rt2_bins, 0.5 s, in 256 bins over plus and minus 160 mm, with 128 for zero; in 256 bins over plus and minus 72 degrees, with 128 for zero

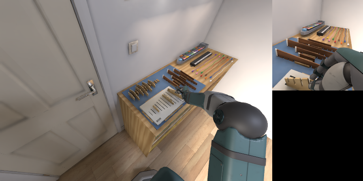R 597 467 913, 3 59 -80, 100 3 7, 0, tips 15 39 124, 21 54 125, 4 54 126. Base. Head 52 49. Camera -11 234 1562, 41 52 -75, 78 -62 0

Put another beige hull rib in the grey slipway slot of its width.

0 130 135 126 129 128 128 255 128 128 128 128 128 128 128 128 128 128 128 128 128 128
